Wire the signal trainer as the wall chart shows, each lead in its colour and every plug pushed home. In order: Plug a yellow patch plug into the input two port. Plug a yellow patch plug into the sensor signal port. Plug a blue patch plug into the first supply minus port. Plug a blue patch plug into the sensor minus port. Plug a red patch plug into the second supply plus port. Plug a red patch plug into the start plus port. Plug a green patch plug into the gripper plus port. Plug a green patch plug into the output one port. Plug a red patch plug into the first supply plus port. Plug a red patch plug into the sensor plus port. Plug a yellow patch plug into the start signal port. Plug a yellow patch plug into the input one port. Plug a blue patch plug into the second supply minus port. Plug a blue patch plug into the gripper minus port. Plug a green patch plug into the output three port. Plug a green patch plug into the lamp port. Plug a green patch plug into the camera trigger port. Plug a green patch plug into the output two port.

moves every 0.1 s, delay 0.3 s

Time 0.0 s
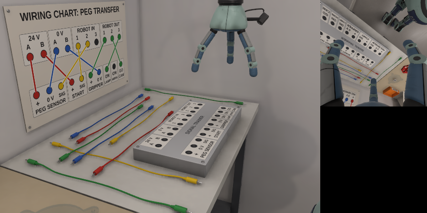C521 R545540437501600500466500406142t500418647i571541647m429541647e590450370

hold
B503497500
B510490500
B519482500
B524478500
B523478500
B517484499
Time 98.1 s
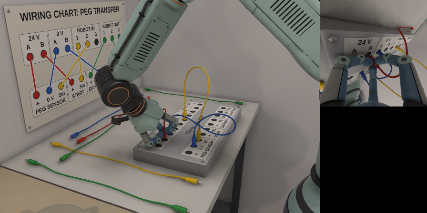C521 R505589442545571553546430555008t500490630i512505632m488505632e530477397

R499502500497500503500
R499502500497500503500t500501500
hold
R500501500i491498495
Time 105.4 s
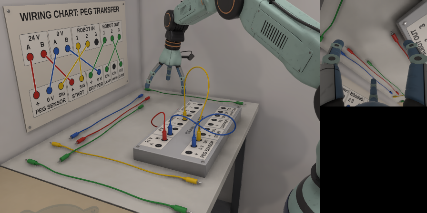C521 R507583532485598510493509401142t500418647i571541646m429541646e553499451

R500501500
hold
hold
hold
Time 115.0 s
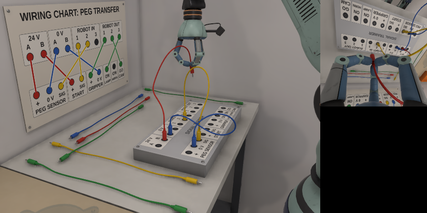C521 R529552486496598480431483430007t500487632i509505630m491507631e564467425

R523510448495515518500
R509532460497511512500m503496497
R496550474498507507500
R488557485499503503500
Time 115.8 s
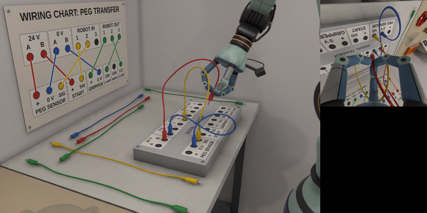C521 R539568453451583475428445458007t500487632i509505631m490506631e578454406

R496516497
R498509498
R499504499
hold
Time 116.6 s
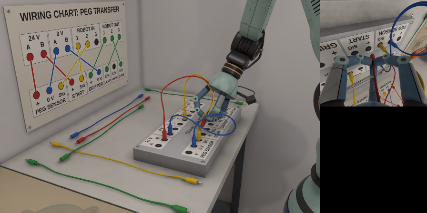C521 R534584450451584475428445458007t500487632i510504631m490505631e572460418

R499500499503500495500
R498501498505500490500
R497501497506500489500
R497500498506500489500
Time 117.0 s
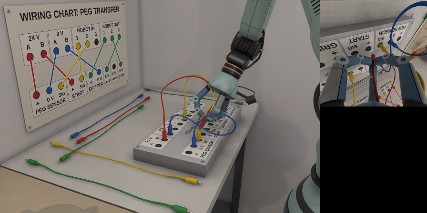C521 R535584450452584475427446457007t500487632i510504631m490505632e572460418

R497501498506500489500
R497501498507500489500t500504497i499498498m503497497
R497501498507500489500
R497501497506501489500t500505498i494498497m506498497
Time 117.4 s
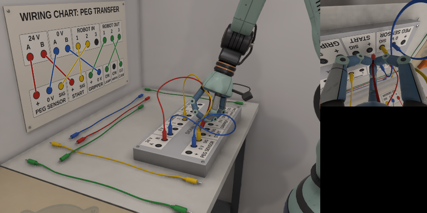C521 R534585450467593483420463453007t500487632i510504631m490504632e571458411

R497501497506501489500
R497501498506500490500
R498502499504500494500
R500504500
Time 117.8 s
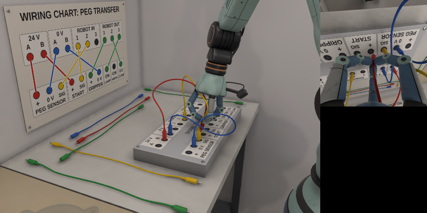C521 R533585449485599494415484450007t500489632i510505632m490505632e569456405

R501505500
R500506500
R500508499
R500509499
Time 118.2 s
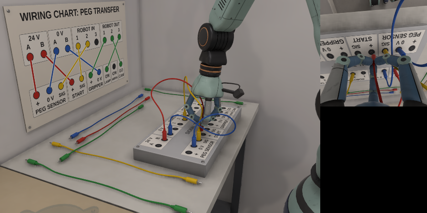C521 R533586449490600498414491450006t500489632i510505632m490505632e568456404

R499509500
R499509500
hold
hold
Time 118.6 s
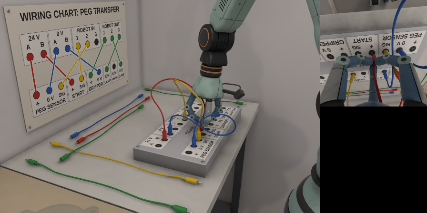C521 R533587449490600498414491450007t500489631i510506631m490505631e568457404

hold
R499500499
R499494498499500499500
R500496499501500496500t500505497i493496496m507497496
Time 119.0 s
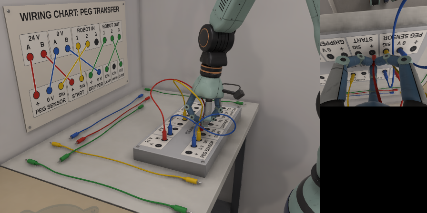C521 R533587449490600498414491450007t500489631i510506631m490505631e568457405

R501502499503500494500
R501506500503500493500
R501506500503500493500
R501506500502500495500
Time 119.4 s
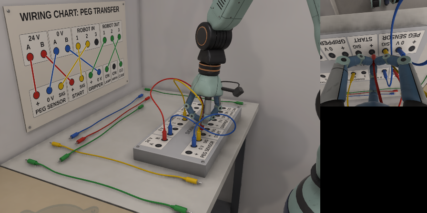C521 R533586449494600499414495450006t500489633i510505632m490505632e568456403

hold
hold
hold
R500502500
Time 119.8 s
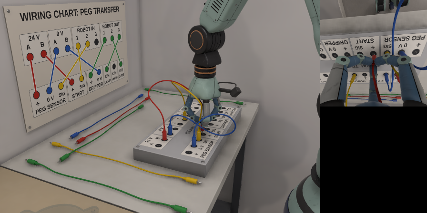C521 R534586449502600503414504450007t500488632i510505631m490505631e566457404

R500500500
R500502500500500498500
R500504500501500497500
R500504500501500497500
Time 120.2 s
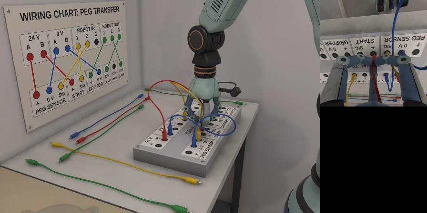C521 R534586449502600503414504450007t500488632i510505632m490505631e566457403

hold
hold
hold
R501502499499500500500
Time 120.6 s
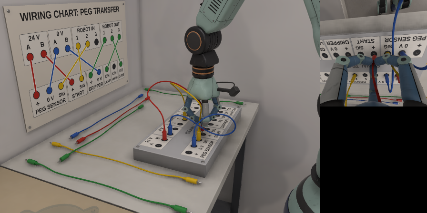C521 R534586449506600505414507450007t500488632i510505631m490505631e565457404

R501500499
R501502499502500499500
R501504499504500498500
R500504499503500499500
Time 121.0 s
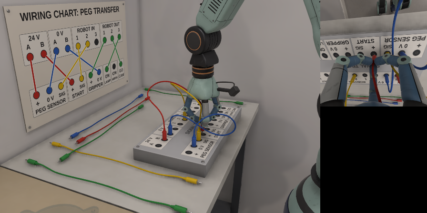C521 R534586449506600504414507450007t500488632i510505632m490505632e565457403

R500504500
hold
hold
R500504500
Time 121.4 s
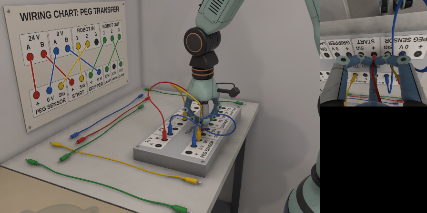C521 R534586449507599508414510450007t500488632i510505631m490505631e565457402

hold
hold
R500501500
R500500500500500499500
R499502501498500494500
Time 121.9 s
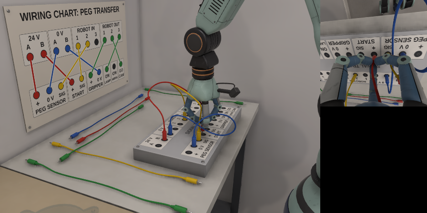C521 R534586449507599508414510450007t500488632i510505631m490505631e565457402

R498504501497500490500
R499504501498500493500
R500504500
hold
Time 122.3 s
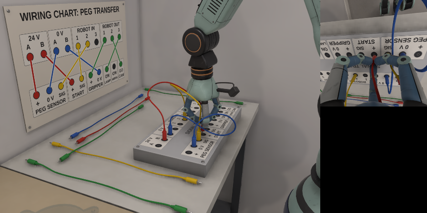C521 R534586449511599507414513450007t500488633i510505632m490505632e564458403

hold
hold
R500502500
R501500500
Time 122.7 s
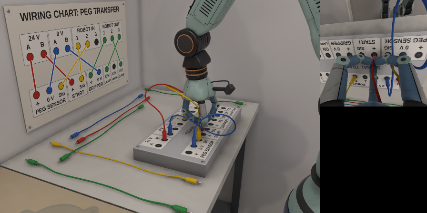C521 R534586449517598506415517450007t500488632i510505632m490505631e562459405

R501502499501500499500
R501504499503500499500
R500503499503500499500
hold
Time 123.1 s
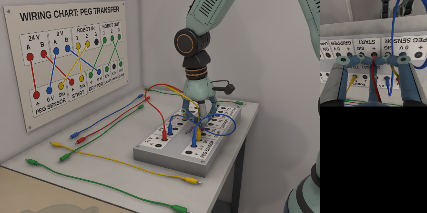C521 R534586449517598506415517450007t500488633i510505632m490505631e562459404

hold
hold
R500497500
R500494500499500500500
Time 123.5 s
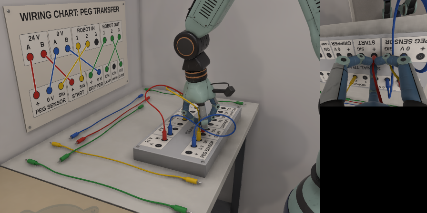C521 R534587449518598509416520450007t500488633i510505632m490505632e561459404

R500499501495500502500
R500506502492500503500
R500506502494500502500
R500504500
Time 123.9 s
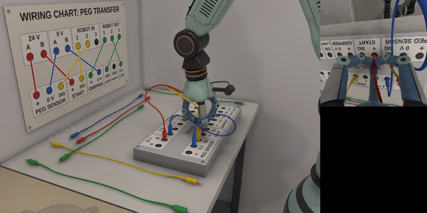C521 R534586449518598509416520450006t500489632i510505632m490505632e562458404

R501504499
R501504500
R500504500
hold
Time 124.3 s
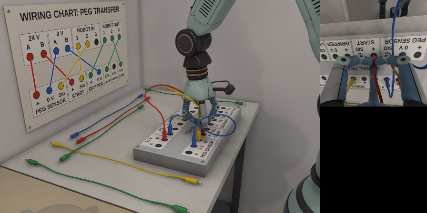C521 R534588449515599501415513449006t500489632i510505632m490506632e561460406

hold
hold
R501505499497500506500t500504497i494497496m505497497
R501507500495500513500t500501499i498499498m502499499
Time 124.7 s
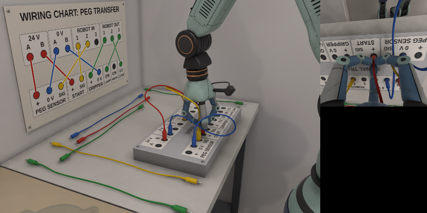C521 R534588449515599501415513449007t500488632i510505632m490505632e561460407

R502509500495500515500t500498500i502502500m498502501
R502510500494500515500t500497501i503503501m496502501
R501509500494500515500t500497502i504503502m496503502
R501507501495500514500t500498502
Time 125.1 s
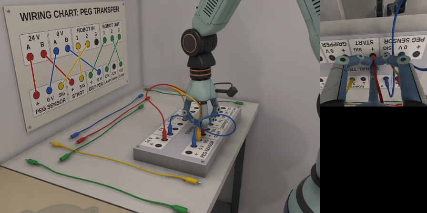C521 R534589449503600496414500449007t500488631i510505631m490505631e564459408

R501503501498500509500t500498501i501501501m499501501
Rt500499500
Rt500500499
Rt500506500i495497500m505497500
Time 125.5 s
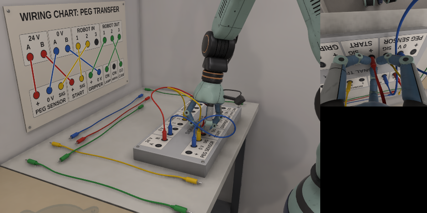C521 R534592449484598488416480449015t500485633i513508632m487508633e565460411

Rt500505498i495497497m505497497
Rt500504500i496497500m504497500
Rt500504497i494496496m506496496
Rt500509494i489493492m512493491
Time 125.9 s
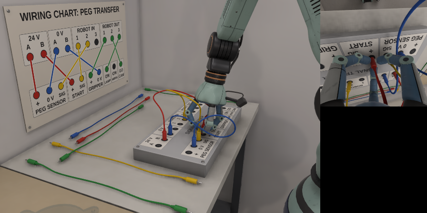C521 R534592449481597488417478449014t500485633i513508633m487508633e566460412

Rt500513491i485491487m516491486
Rt500512492i487492489m514492488
R500501500t500511493i488493490m513492490
R500503500t500510493i489494491m512493491
